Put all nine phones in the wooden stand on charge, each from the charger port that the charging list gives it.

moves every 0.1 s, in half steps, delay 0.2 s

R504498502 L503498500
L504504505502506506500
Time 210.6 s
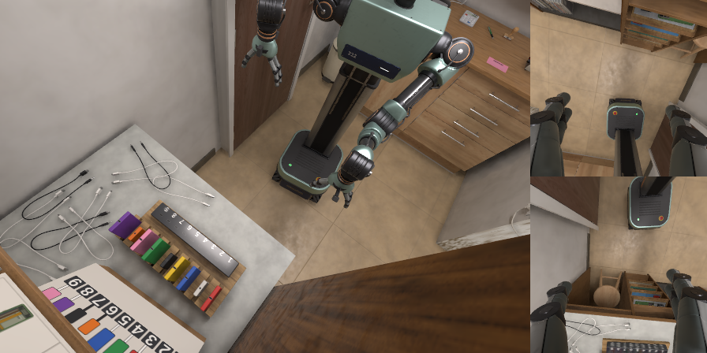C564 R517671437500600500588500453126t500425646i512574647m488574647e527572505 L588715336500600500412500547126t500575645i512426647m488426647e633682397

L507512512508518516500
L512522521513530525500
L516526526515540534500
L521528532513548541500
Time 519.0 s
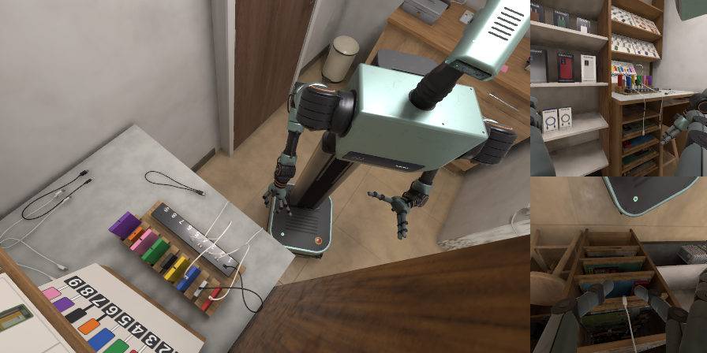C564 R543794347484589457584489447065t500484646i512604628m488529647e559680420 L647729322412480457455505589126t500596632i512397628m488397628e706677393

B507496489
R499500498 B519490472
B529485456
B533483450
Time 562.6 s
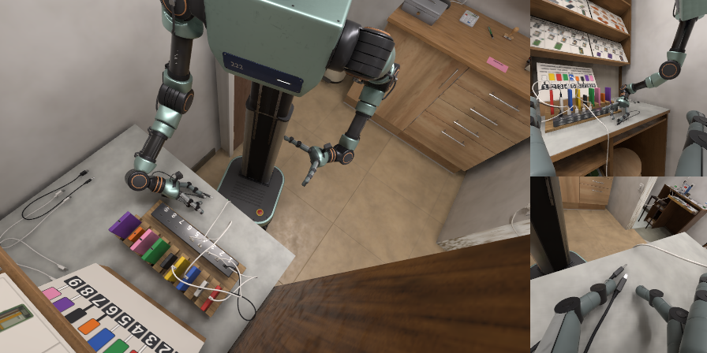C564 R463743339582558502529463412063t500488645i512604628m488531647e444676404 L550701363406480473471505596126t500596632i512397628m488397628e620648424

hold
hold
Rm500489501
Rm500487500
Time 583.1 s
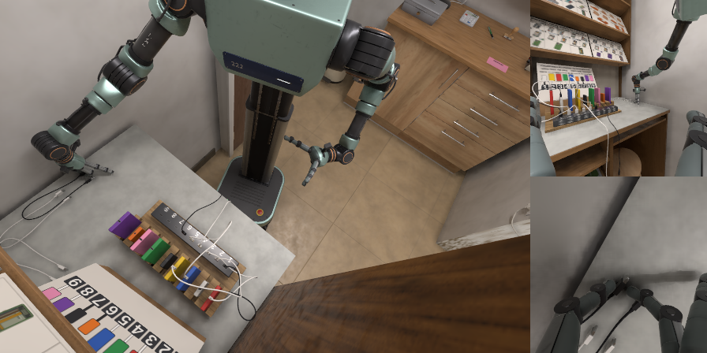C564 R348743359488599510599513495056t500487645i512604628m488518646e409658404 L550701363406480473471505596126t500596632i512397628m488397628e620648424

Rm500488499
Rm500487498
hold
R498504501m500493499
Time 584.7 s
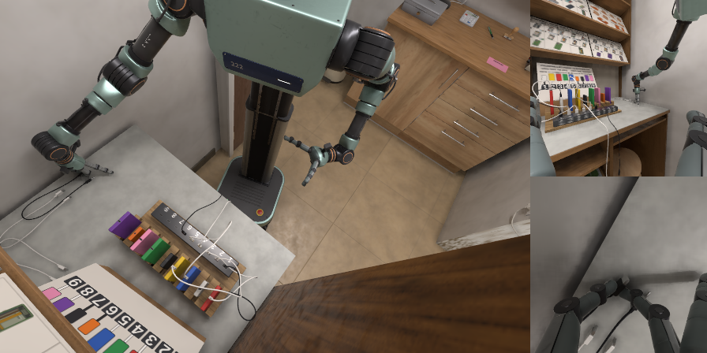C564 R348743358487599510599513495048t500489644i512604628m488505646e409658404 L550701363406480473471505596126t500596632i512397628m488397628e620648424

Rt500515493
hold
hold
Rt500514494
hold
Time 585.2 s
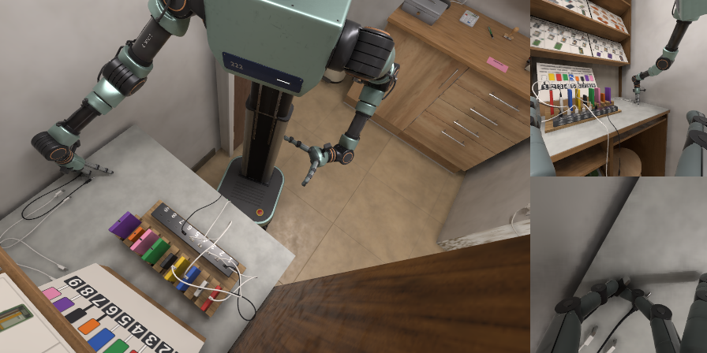C564 R348743358487599510599513495047t500491643i512604628m488506646e409658404 L550701363406480473471505596126t500596632i512397628m488397628e620648424

hold
hold
R509484498499510498500
R512466493496520498500
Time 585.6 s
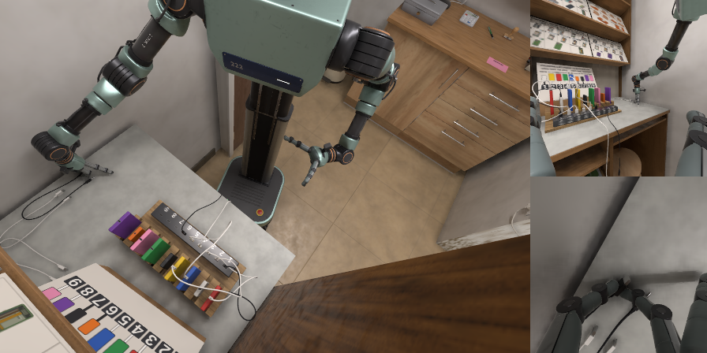C564 R348743358487599510599513495047t500491644i512604628m488507646e409658404 L550701363406480473471505596126t500596632i512397628m488397628e620648424

R517464486492536499500
R527476483489550499500
R532488479489558499500
R530496480490558498500
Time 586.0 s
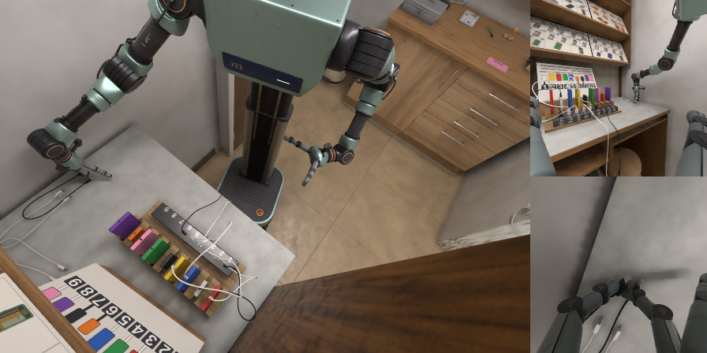C564 R350738357489599509597512479046t500492644i512604628m488508646e408658408 L550701363406480473471505596126t500596632i512397628m488397628e620648424

R529498479491560495500
R529502479491560495500
R527502480492558496500
R527502483492558496500
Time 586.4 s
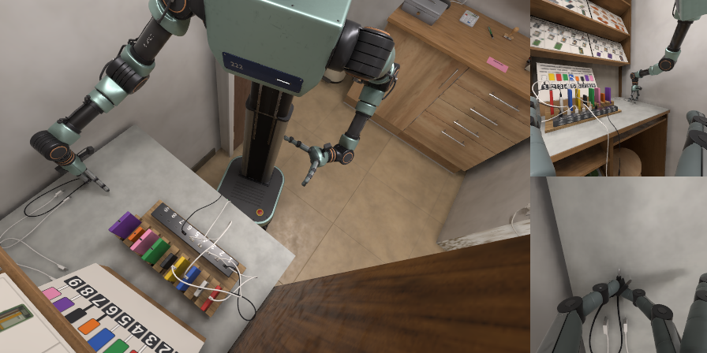C564 R357737351495600504575506434046t500492644i512604628m488508646e409659408 L550701363406480473471505596126t500596632i512397628m488397628e620648424

R527500483493558495500
R527500483495560494500
R524498482495560494500
R523498481495560494500
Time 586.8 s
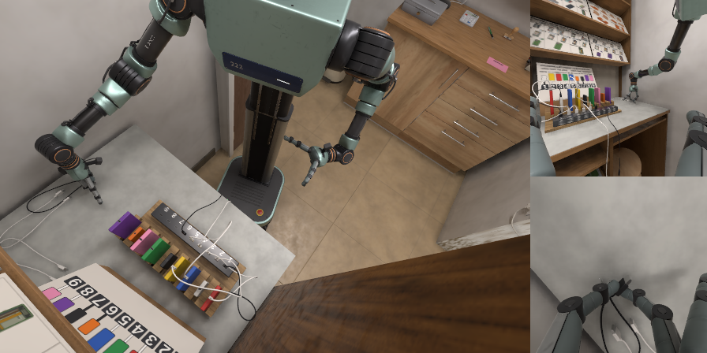C564 R363738347499600500539501408046t500492644i512604628m488508646e411661408 L550701363406480473471505596126t500596632i512397628m488397628e620648424

R523496481495558494500
R523494481495558494500
R524496482496560493500
R526494481498560491500
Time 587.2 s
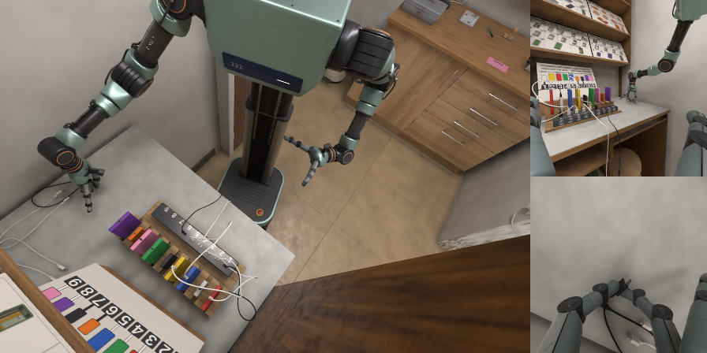C564 R367738343502600497501497400046t500492644i512604628m488508646e413662407 L550701363406480473471505596126t500596632i512397628m488397628e620648424

R525492480498558491500
R525492477497560490500
R526496478498560488500
R526498478498558488500
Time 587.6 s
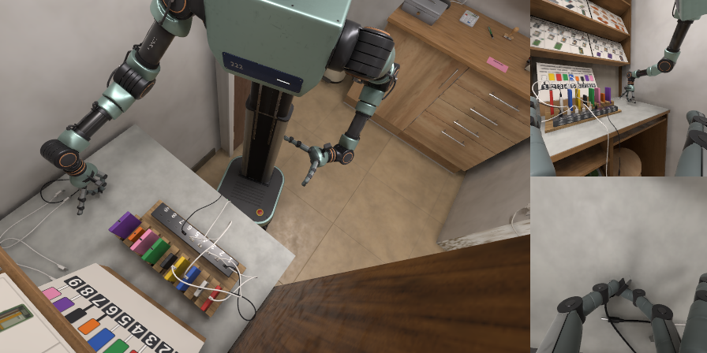C564 R373737338506600492452496412046t500492644i512604628m488508646e414662406 L550701363406480473471505596126t500596632i512397628m488397628e620648424

R523502478498556488500
R522508479500554490500
R520520483501540492500
R514528491501524494500
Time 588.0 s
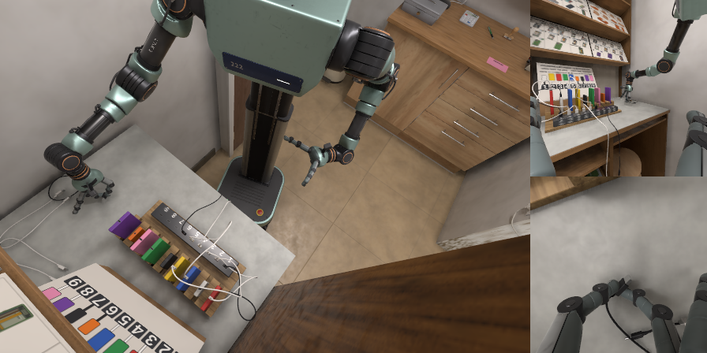C564 R378737332511599487419501441046t500493644i512604628m488508646e416663404 L550701363406480473471505596126t500596632i512397628m488397628e620648424

R507518496500512497500
R503504500499504498500
hold
hold
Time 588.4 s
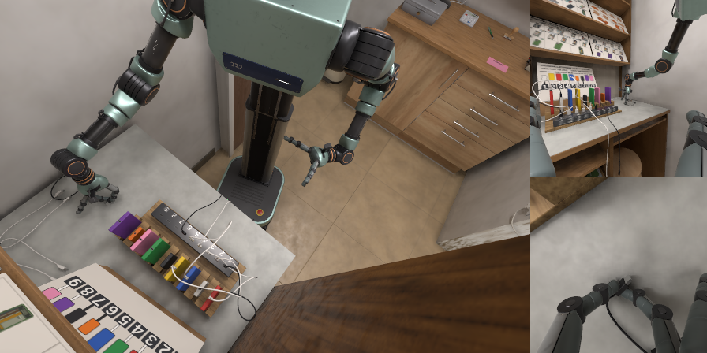C564 R381742330512598486411505455046t500493644i512604628m488508646e418664402 L550701363406480473471505596126t500596632i512397628m488397628e620648424

hold
hold
R501506504487502503500
R502512506471504506500
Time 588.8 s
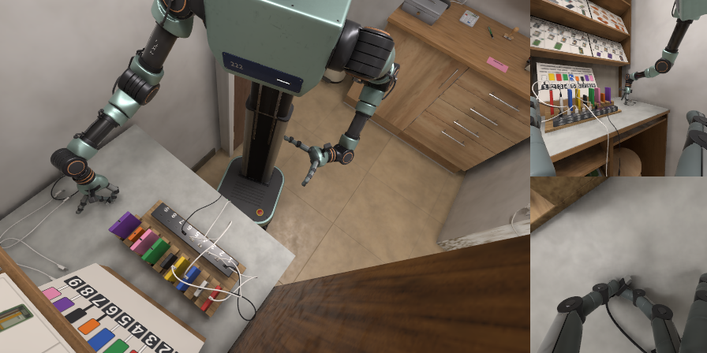C564 R381742330512598486411505455046t500493644i512604628m488508646e418664402 L550701363406480473471505596126t500596632i512397628m488397628e620648424

R502508509458504509500
R503504510450504508500
R503504510448506507500
R502506509448506507500
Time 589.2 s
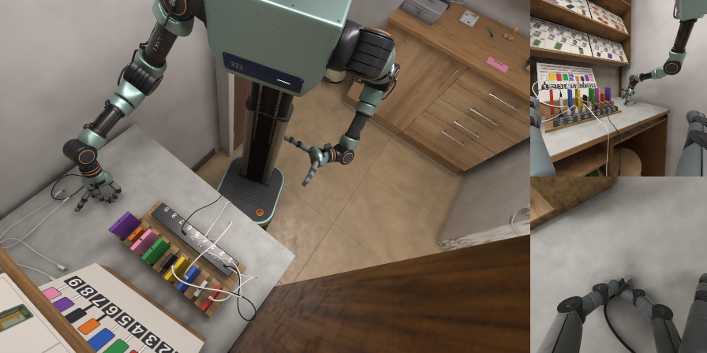C564 R381743331507593463410490458046t500493644i512604628m488508646e418666414 L550701363406480473471505596126t500596632i512397628m488397628e620648423

R502506506452506508500
R502506506455506509500
R502504506460504508500
R501504507467504507500
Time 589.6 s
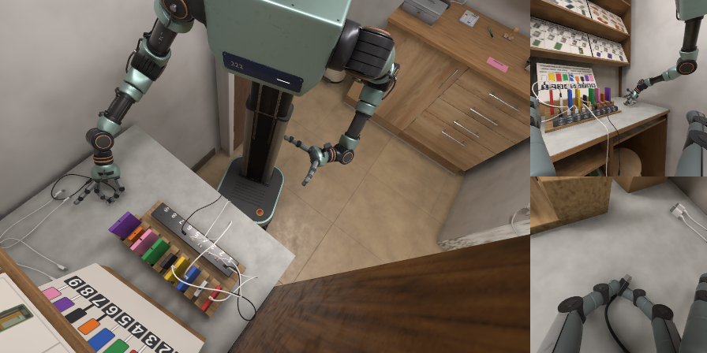C564 R381743331500573432410471469045t500494643i512604628m488509646e420666431 L550701363406480473471505596126t500596632i512397628m488397628e620648424

R499504506471504506500
R501506504473504505500
R501506504473504505500
R501504504473504505500
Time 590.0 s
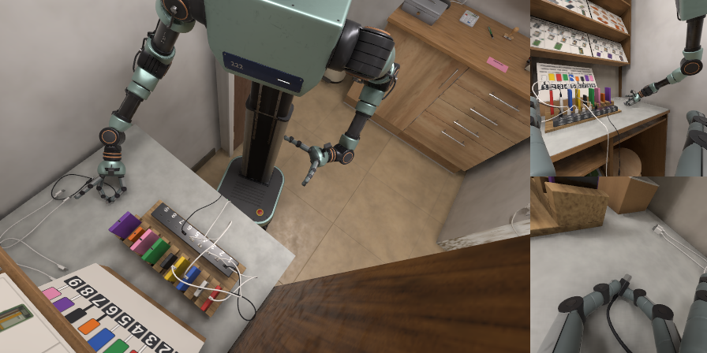C564 R381743332495557418410461479045t500494643i512604628m488509647e423668435 L550701363406480473471505596126t500596632i512397628m488397628e620648424

R500502503480502504500
hold
R500502500
hold
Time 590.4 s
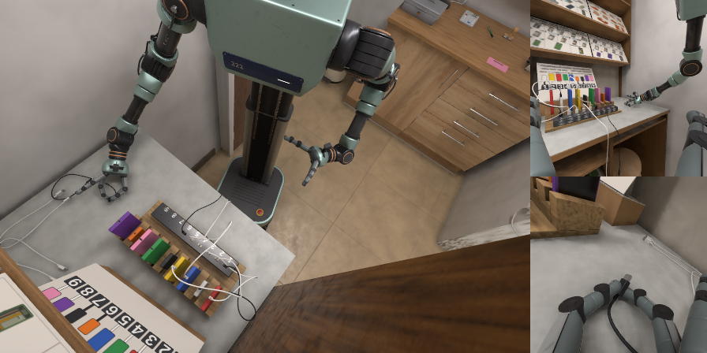C564 R381743333492540409411455488044t500495643i512604628m488510647e426669433 L550701363406480473471505596126t500596632i512397628m488397628e620648424

hold
hold
hold
hold
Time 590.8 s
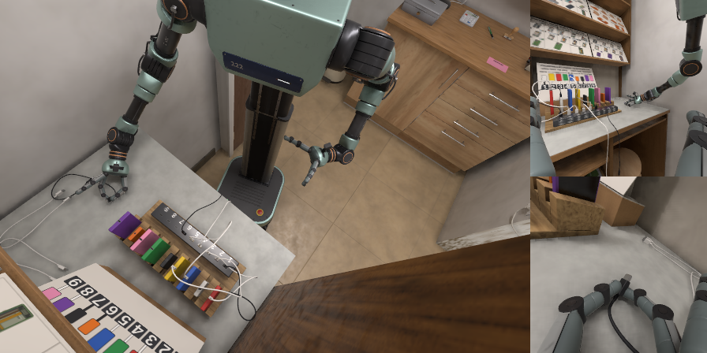C564 R381743333492540409411455488044t500495642i512604628m488510647e426669433 L550701363406480473471505596126t500596632i512397628m488397628e620648424

hold
hold
hold
hold
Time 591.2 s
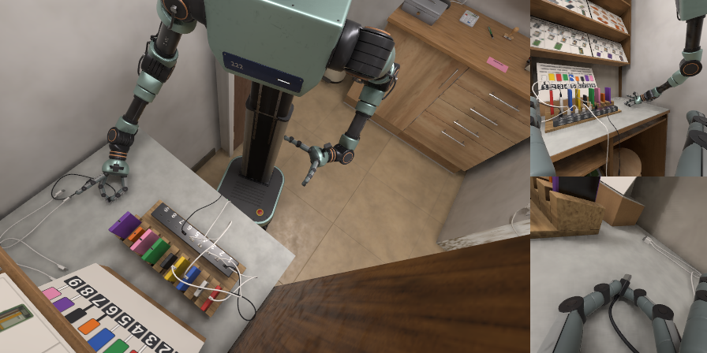C564 R381743333492540409411455488044t500495642i512604628m488510647e426670433 L550701363406480473471505596126t500596632i512397628m488397628e620648424

hold
hold
hold
hold
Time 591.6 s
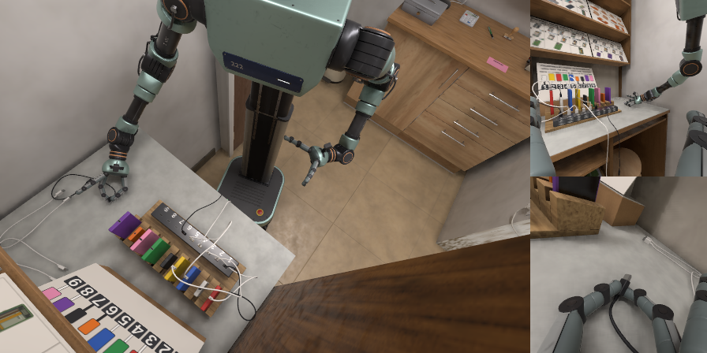C564 R381743333492540409411455488044t500495642i512604628m488510647e426670433 L550701363406480473471505596126t500596632i512397628m488397628e620648424

hold
hold
hold
hold
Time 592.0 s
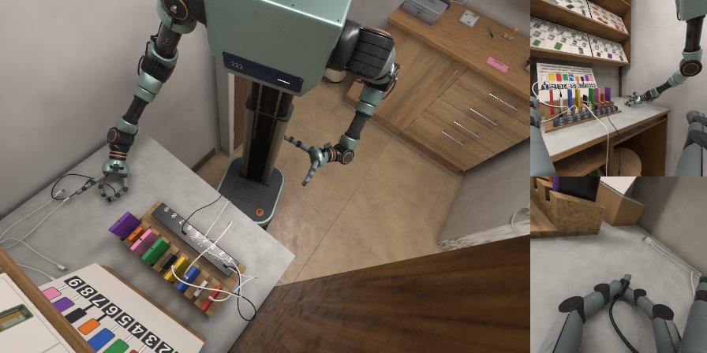C564 R381743333492540409411455488044t500495642i512604628m488510647e426670433 L550701363406480473471505596126t500596632i512397628m488397628e620648424

R500504500
R500506500
hold
hold
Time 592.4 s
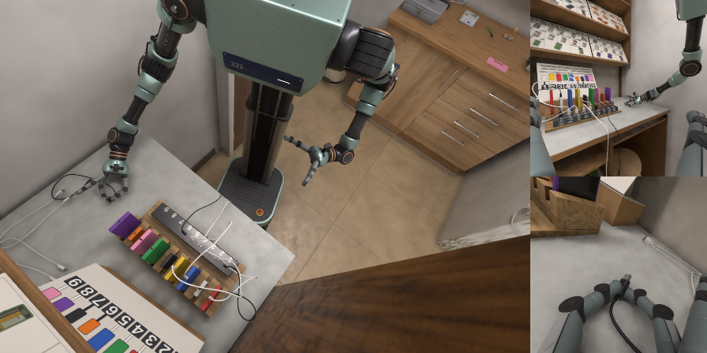C564 R381743333492540409411455488044t500496642i512604628m488510647e426670433 L550701363406480473471505596126t500596632i512397628m488397628e620648424

hold
R500506500
R500510500
hold
R498508501500502500500
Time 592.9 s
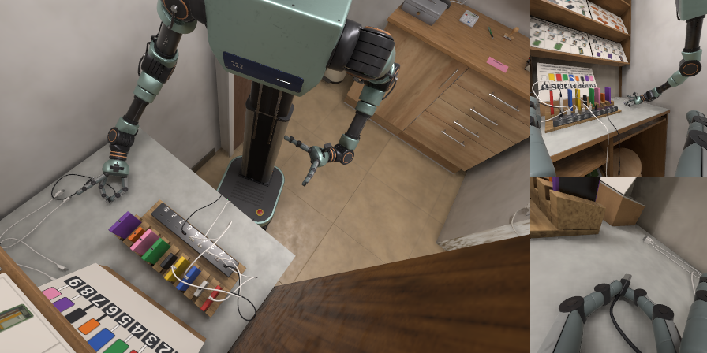C564 R381743333492540409411455489044t500496642i512604628m488511647e426670432 L550701363406480473471505596126t500596632i512397628m488397628e620648424

hold
R498508501
hold
R498504501
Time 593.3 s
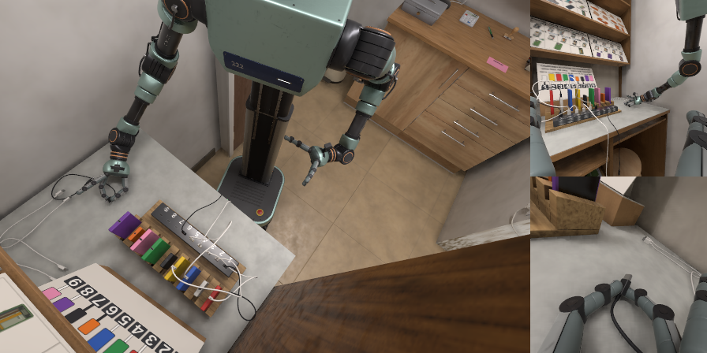C564 R381744332491539409411455489043t500497642i512604628m488511647e426670432 L551701364406480473471505596126t500596632i512397628m488397628e620648424

R498500501
R498498501
hold
hold
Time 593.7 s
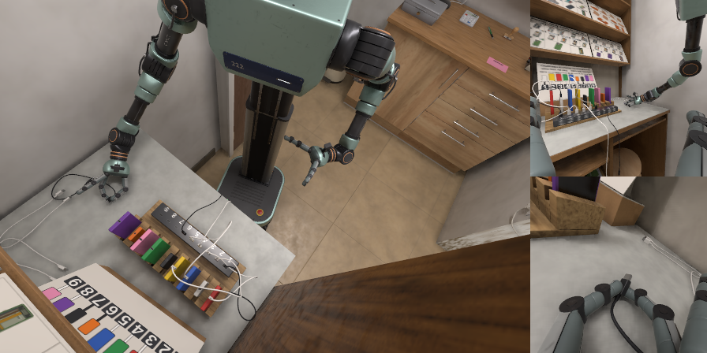C564 R381743333491540409411455489044t500497642i512604628m488511647e426670433 L550701363406480473471505596126t500596632i512397628m488397628e620648424

hold
Rt500486503m500501499
Rt500482503m500501498
Rt500482503m500502498
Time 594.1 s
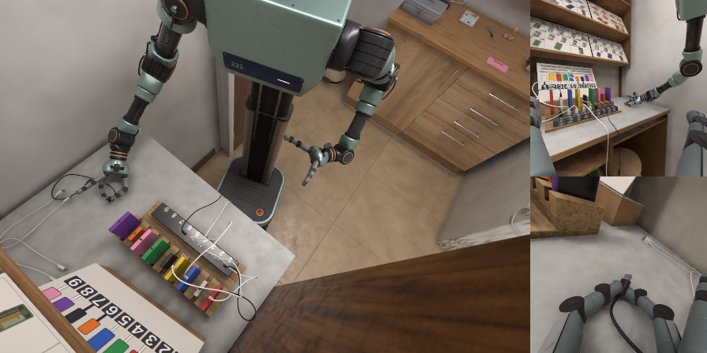C564 R381743333491540409411455489044t500496642i512604628m488511647e426670433 L550701363406480473471505596126t500596632i512397628m488397628e620648424

Rt500483502
Rt500490502m500501501
Rt500496502m500500501
Rt500501502m500499501
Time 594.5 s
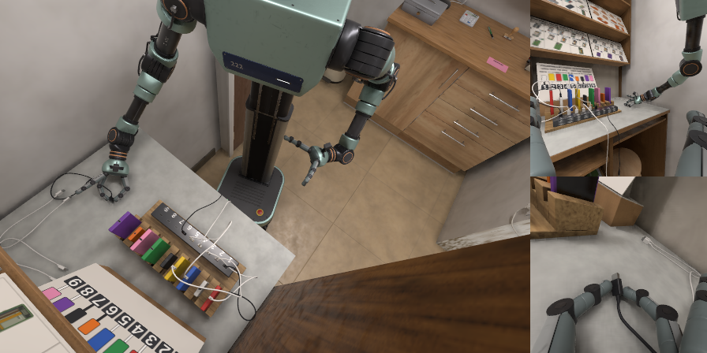C564 R381743333491540409411455490059t500482644i512604628m488512645e426670433 L550701363406480473471505596126t500596632i512397628m488397628e620648424

hold
hold
Rt500499501
Rt500500501
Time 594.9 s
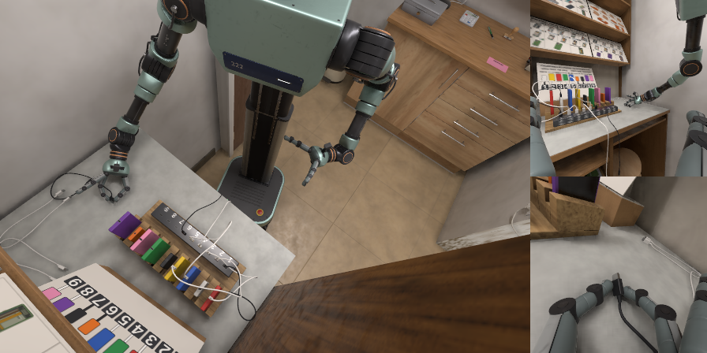C564 R381743333491540409411455489057t500484645i512604628m488512646e426670433 L550701363406480473471505596126t500596632i512397628m488397628e620648424

hold
R499502498501498502500t500500501
R497502500501496502500t500501500
R497502500500494503500
